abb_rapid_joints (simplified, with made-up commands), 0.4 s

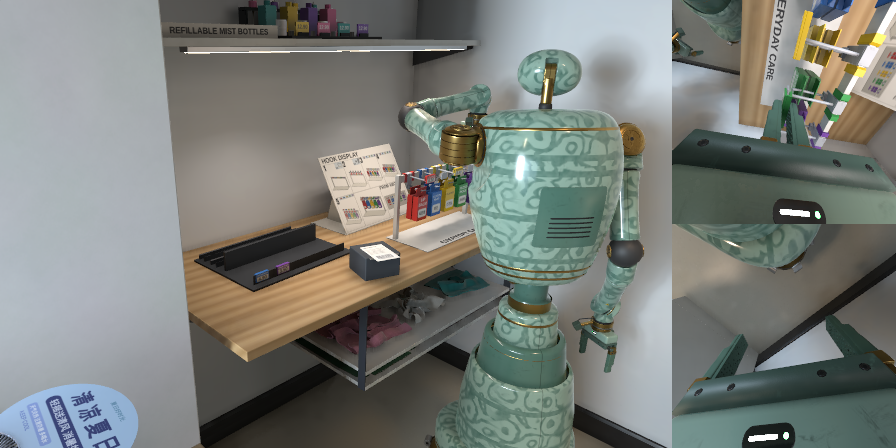R joints -19 -1 17 61 22 -43 66, 88 -311 468, 0 0 -100, 98 18 0, 110. L joints 103 18 -82 92 140 -126 68, 470 48 1101, 1 2 -100, 79 62 2, 9. Torso joints 339. Base. Camera -1388 732 1500, 94 -9 -33, -9 -100 1
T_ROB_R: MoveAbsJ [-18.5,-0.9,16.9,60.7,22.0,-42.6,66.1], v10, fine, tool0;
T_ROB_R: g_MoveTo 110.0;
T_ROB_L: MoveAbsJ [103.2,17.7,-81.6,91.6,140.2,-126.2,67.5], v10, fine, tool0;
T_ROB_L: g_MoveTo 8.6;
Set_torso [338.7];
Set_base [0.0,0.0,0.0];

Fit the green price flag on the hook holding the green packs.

T_ROB_R: MoveAbsJ [-18.4,-0.8,16.8,60.3,21.9,-42.4,66.0], v10, fine, tool0;
T_ROB_L: MoveAbsJ [102.1,17.8,-81.5,91.9,139.2,-126.0,67.2], v20, fine, tool0;
T_ROB_L: g_MoveTo 0.0;
Set_base [0.1,0.1,0.0];
